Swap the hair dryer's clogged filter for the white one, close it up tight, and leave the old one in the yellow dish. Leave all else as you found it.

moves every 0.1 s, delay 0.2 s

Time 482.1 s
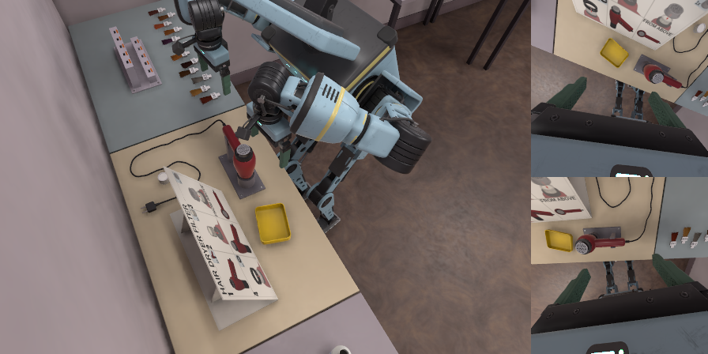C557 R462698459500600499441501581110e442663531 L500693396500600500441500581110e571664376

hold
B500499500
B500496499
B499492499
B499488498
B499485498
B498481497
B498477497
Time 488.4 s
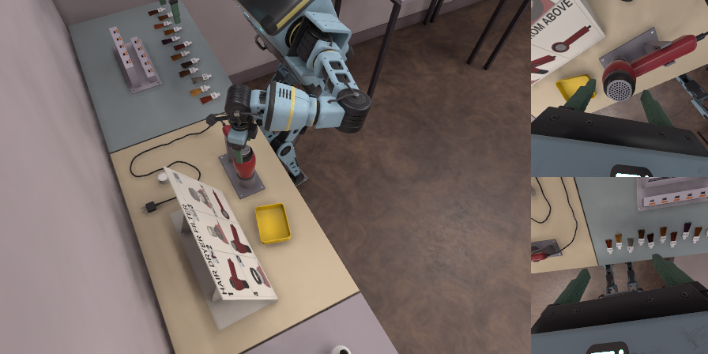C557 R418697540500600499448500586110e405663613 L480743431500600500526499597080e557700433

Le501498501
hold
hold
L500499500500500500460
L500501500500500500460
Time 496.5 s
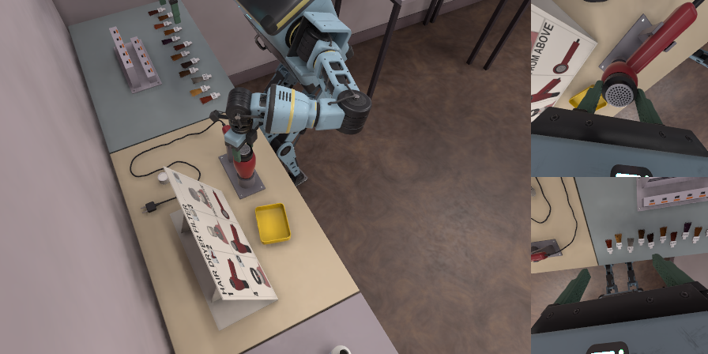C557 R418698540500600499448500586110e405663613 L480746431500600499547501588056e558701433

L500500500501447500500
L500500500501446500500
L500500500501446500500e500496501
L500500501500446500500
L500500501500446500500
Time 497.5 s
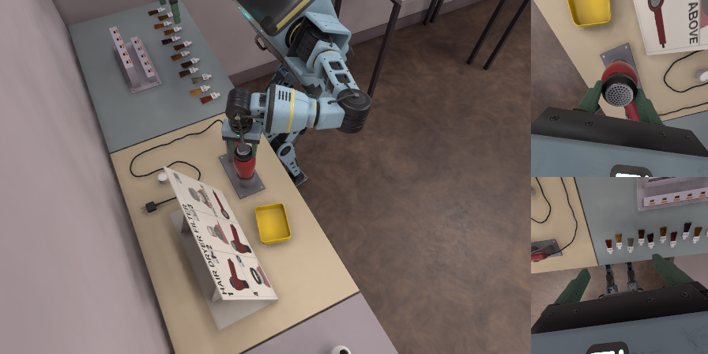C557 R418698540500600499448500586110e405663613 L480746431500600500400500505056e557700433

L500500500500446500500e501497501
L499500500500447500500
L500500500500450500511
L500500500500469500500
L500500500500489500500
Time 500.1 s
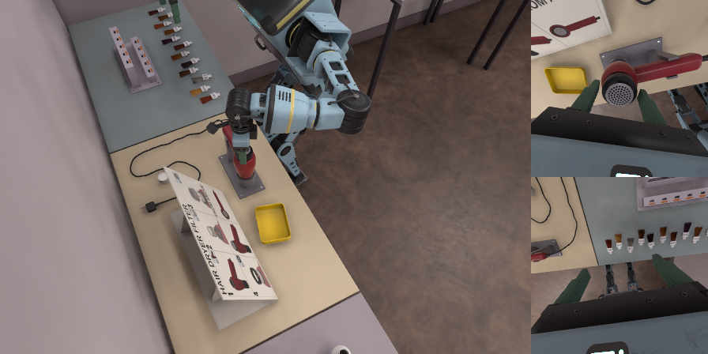C557 R418698540500600499448500586110e405663613 L480746431500600500513500599067e557701433

L500500500500553500500
L500500500500554500500
L500500500500554500500e501498501
L500500499500553501500
L500499500500553501500
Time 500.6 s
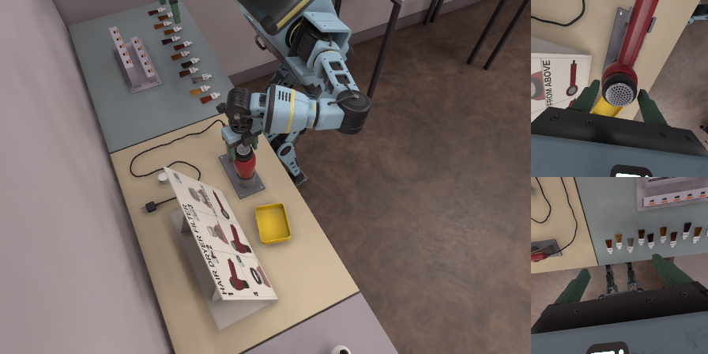C557 R418698540500600499448500586110e405663613 L480746431501600500591499542067e557701433

L500500500500554500500
L500500500499554500500
L500500500500550500500
L500500500500531500500e500499500
L500500500500511500500
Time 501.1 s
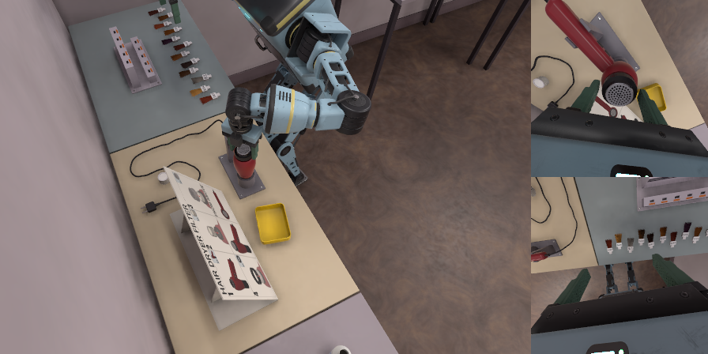C557 R418697540500600499448500586110e405663613 L480745431500600500584500446067e557702433

hold
L500501500500500500460
L500500500500500500460
L500500500500500500460
hold
hold
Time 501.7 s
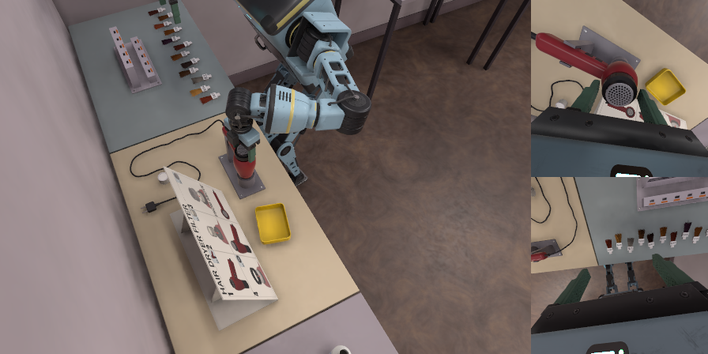C557 R418698540500600499448500586110e405663613 L480746431500600500566500425067e557701433

hold
L500500500500500500460
L500500500500500500490
L500500500500496500490
L500500500500477500490
L500499500500458500500
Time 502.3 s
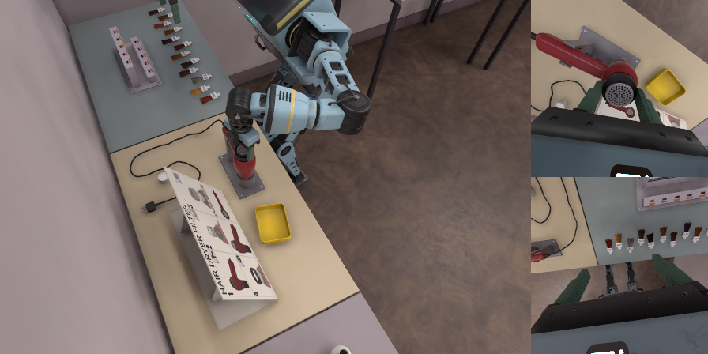C557 R418698540500600499448500586110e405663613 L480746431500600500566500425056e557701433

L500499500500448500500e501497501
L500499500500446500500
L500499500500446500500
L500499500500447500500
L500499500500447500500e500496501
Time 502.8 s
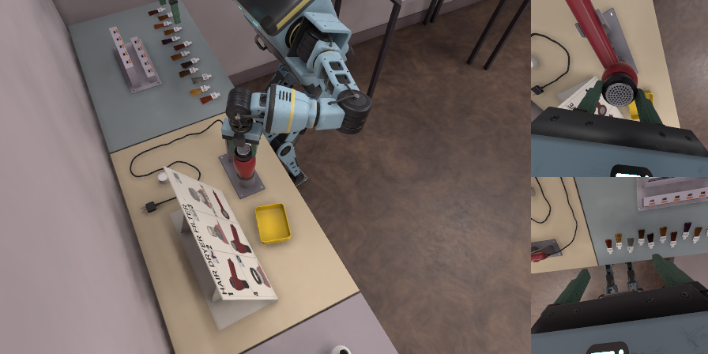C557 R418698540500600500448500586110e405663613 L480746431500600500599500488056e558701433

L500499500500446500500
L500499500500446500500
L500499500500446500500
L500499500500446500500
L500499500500447500500e499498500
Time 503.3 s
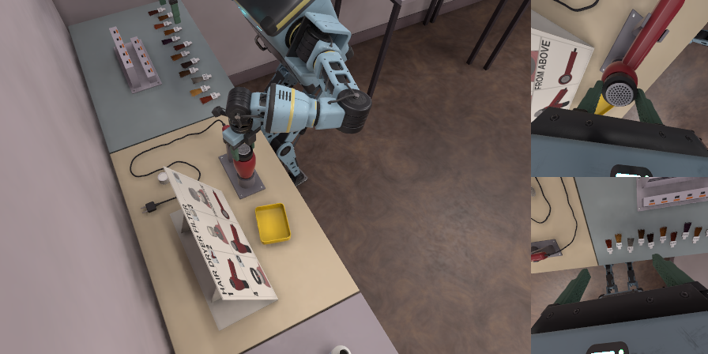C557 R418698540500600499448500586110e405664613 L480745431500600500563500577056e558700433

L500499500500447500500
L500499500500446500500
L500499500501446500500e500497501
L500499500501446500500
L500499501500446500500
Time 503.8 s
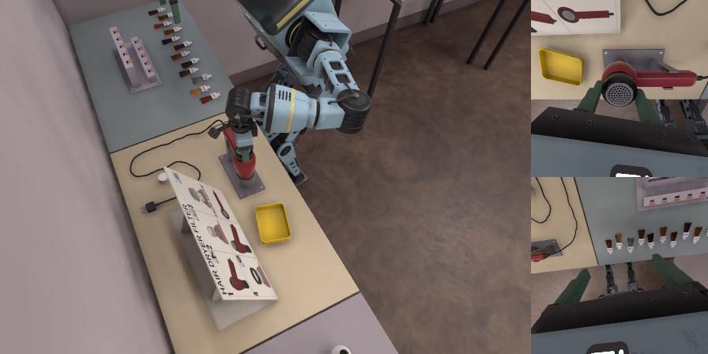C557 R418698540500600499448500586110e405663613 L480745431500600500469500595056e557700433

L500499500500447500500
L500500500501447500500
L500499500500446500500e500498500
L500499500500446500500
L500500500500446500500
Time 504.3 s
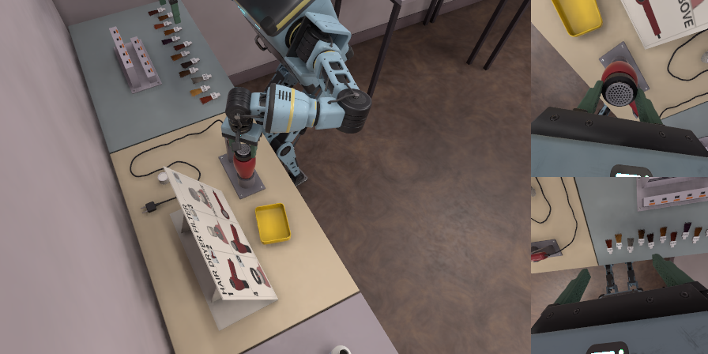C557 R418697540500600499448500586110e405664613 L480745431500600500403500525056e557700433

L500499500500446500500e502497501
L500499500500447500500
L500499500500447500500
L500500500500450500500
L500496500500469500500
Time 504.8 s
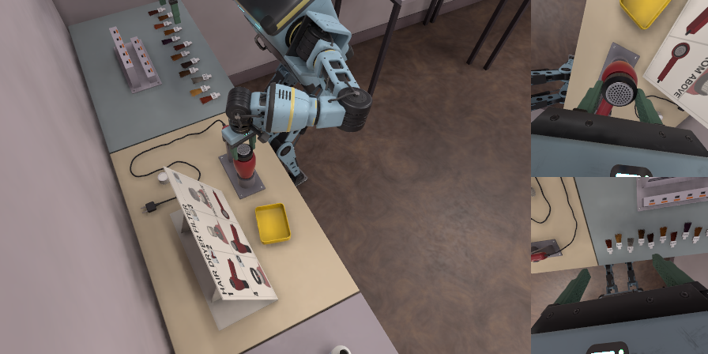C557 R418698540500600499448500586110e405663613 L480745431500600500427500431056e558699433

L500492500500489500500
L500492500
L500495500
L500497500500500500500
hold
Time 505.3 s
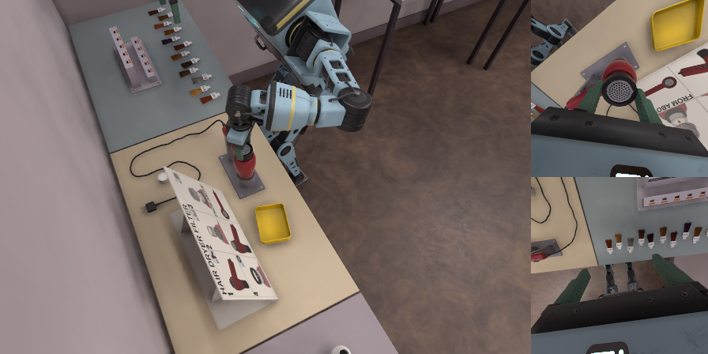C557 R418698540500600499448501586110e405663613 L480742431500600500467500405056e558699433

hold
hold
L500491500500503500500
L499482503500508500500
L494479518500512500500e494487501
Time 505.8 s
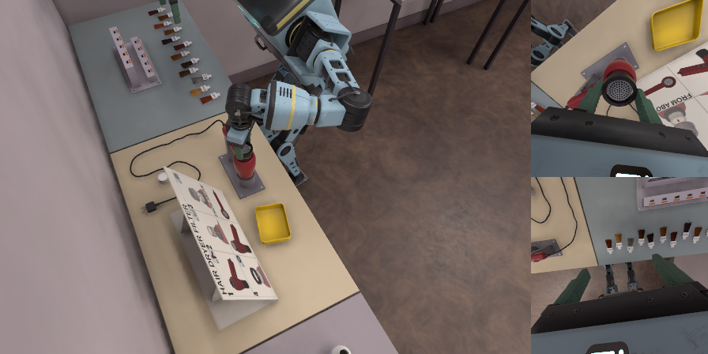C557 R418698540500600499448500586110e405663613 L481741431500600500467500406056e557698433

L490482534500515500500
L487489545500517500500
L486497550500517500500
L486503552500517500500
L486508551501517500500
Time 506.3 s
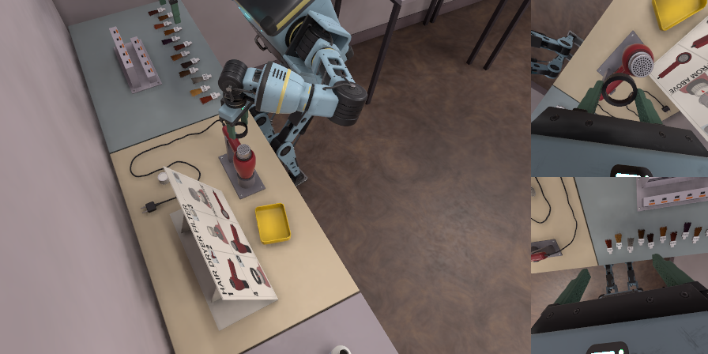C557 R418697540500600499448500586110e405663613 L476733446500600500444500417056e553693433

L486513551501517500500e471489501
L486518549501517500500e467488503
L487523547501517500500e464495503
L488528544501516500500e462500504
L488534539500516500500e460504505
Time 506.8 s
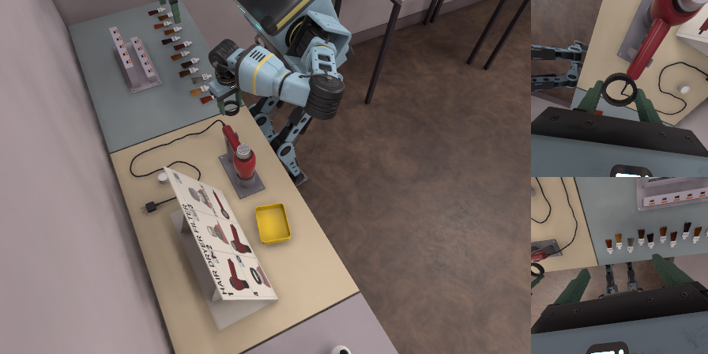C557 R418697540500600499448500586110e405663613 L468739473500600500421500439056e537687433

L490538535500517501500e462507506
L492544530501517501500
L493547524501517500500
L496550516501517500500
L497551510500517501500e479525503
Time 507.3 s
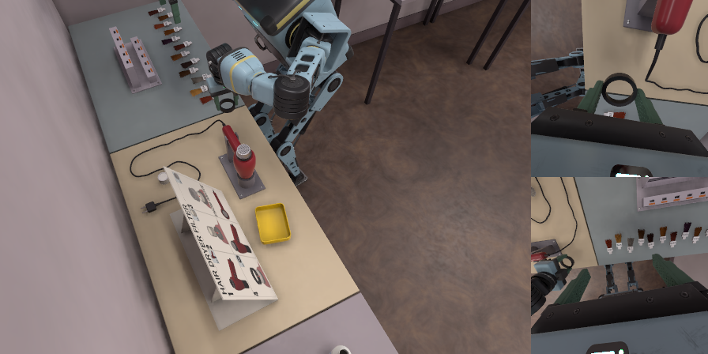C557 R418698540500600499448500586110e405663613 L463760493500600500406500467056e516690436

Re499502499 L499547505500517501500e485523503
L500539502500517500500e490521502
L500529500500516500500e494515501
L500522500500515500500e495510501
L500514500500511501500
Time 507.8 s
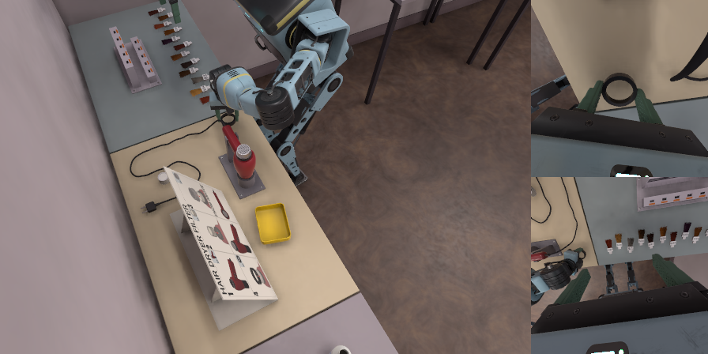C557 R418697540500600499448501586110e404663613 L461784497500600500400500499056e505703438

L500508500500506501500
hold
hold
hold
L500502500500500500517
hold
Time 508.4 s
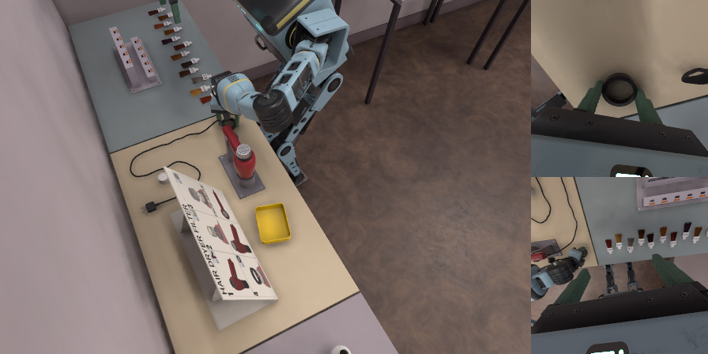C557 R418698540500600499448501586110e404664613 L461789497500600500401500513056e504706438

hold
hold
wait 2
L500491500
L500479499500500500488
L500464498
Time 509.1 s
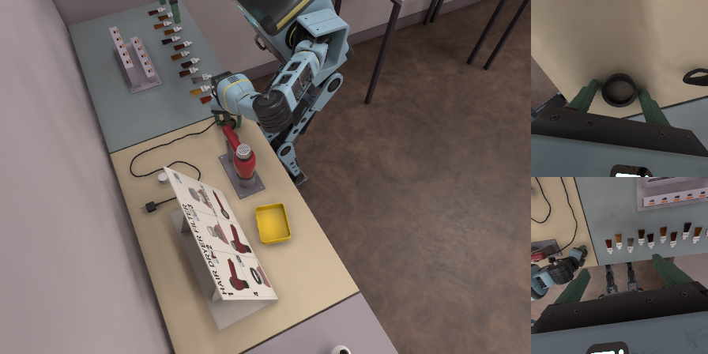C557 R418698540500600499448500586110e404664613 L461790497500600500401500513073e503706438

L501454497
Re500500500 L502448493500501500500e518470497
L503447488e523471497
L505449481e530477495
L507452474e535483494
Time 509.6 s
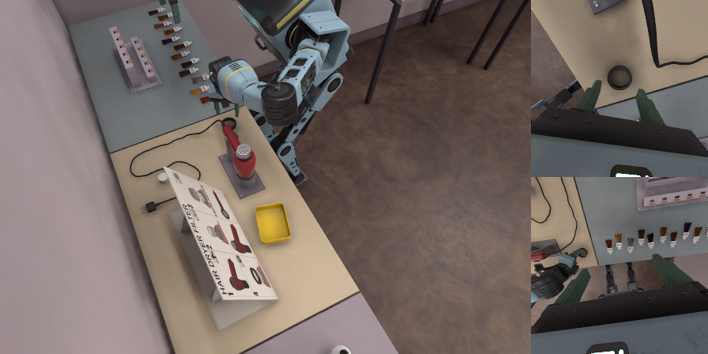C557 R418698540500600499448501586110e404664613 L462770495499600500401499513061e510695437

L508457467e538488494
L510462462
L512467457500501499500
L513473454
L513478451
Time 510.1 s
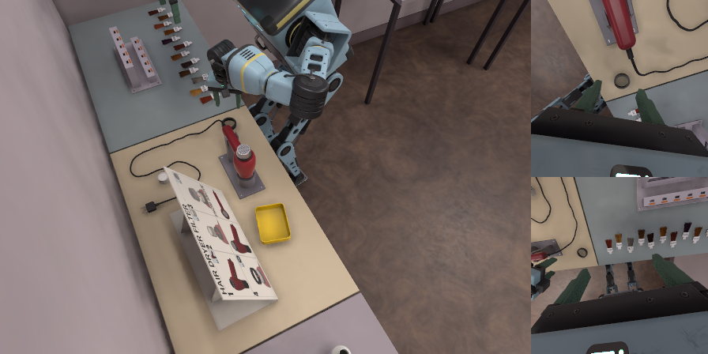C557 R418698540500600499448501586110e404664613 L466745480499600500401499514061e529687434

L514484449
L515489447499500500500e529509500
L515494446e527508501
L514501446499501500500
L513507449
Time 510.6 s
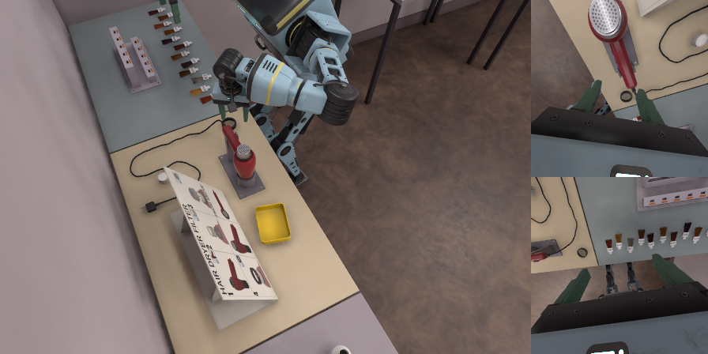C557 R418698540500600499448501586110e404664613 L474733454500600501401500515061e548692433

L510517463
L506524478
L503523490
L500516498
L500508501
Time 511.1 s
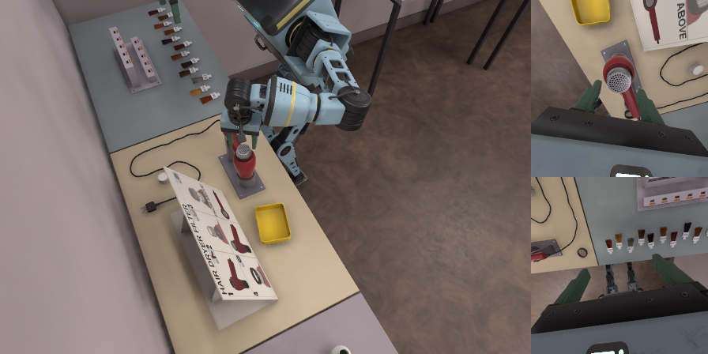C557 R418698540500600499448501586110e404664613 L480739431500600501401500516061e557698433

L500503500
hold
hold
hold
L500500500500500500494
hold
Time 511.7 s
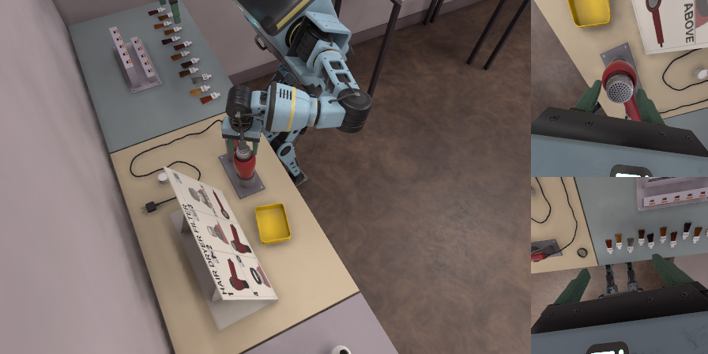C557 R418698540500600499448500586110e404664613 L480743431500600500401500516061e558700433

L500500500500500500494
L500500500500500500494
hold
L500500500500500500494
hold
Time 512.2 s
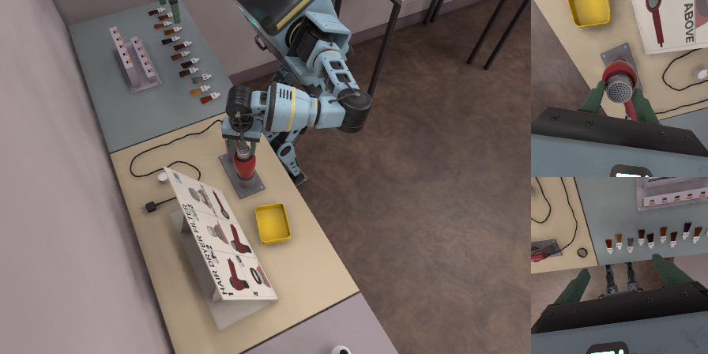C557 R418698540500600499448500586110e404664613 L480743431500600500401500516049e558700433

L500500500500500500494
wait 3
L500500500500500500494
hold
hold
L500491500
L498482502
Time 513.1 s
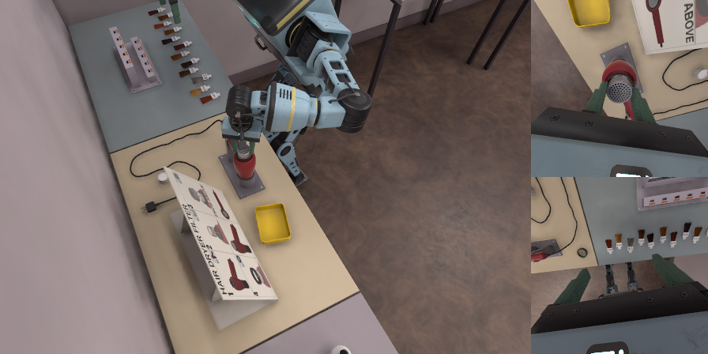C557 R418698540500600499448500586110e404664613 L480743431500600500401500516042e558700433

L488477509500501500500
L478477517e476482499
L467484525e467478500
L461493531
L459502533
